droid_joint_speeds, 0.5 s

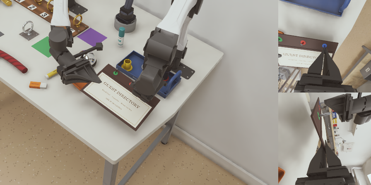R joints 41 45 95 -39 54 83, 419 192 103, 22 96 -15, 3 15 99, 4. L joints -13 15 90 78 83 -11, 342 355 113, -1 -12 -99, -3 99 -12, 4. Camera 974 633 884, -59 -29 -75, -58 81 13

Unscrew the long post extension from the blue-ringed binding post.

[0.00, 0.00, 0.00, -0.01, -0.01, 0.02, 1.00, -0.27, -0.09, 0.12, 0.02, 0.03, 1.98, 1.00]
